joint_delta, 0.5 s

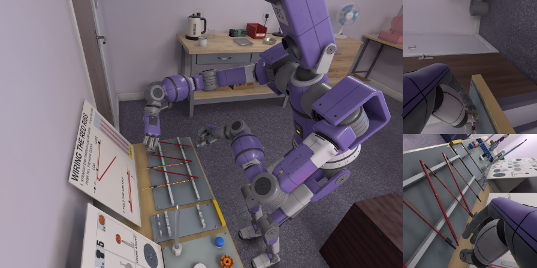R joints 92 38 -61 68 97 -64 -81, 629 -166 56, 31 1 -95, -3 100 0, 17, tips 15 31 124, 24 63 126, 6 63 125, -10 40 66. L joints 73 11 -88 114 -6 -66 -4, 413 -168 31, 78 0 -62, 0 100 1, 0, tips 15 -39 125, 17 -52 126, 6 -44 70, -10 -40 63. Torso joints 384. Base. Camera 671 625 710, -26 -76 -60, -96 28 7

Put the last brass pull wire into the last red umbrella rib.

R500500500500500500500501i500500500m500500500r500500500 L493499496491474505505500t500497499i500503499m500500500r500500500
